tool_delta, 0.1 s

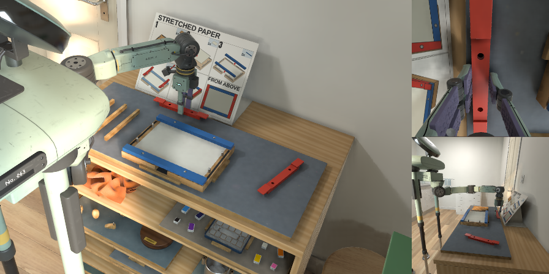R -5 942 1330, 0 100 0, -43 0 -90, 23. Base. Camera 981, 5 63 78, 100 -8 0

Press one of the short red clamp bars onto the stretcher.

R501500487500500500477 B500500500
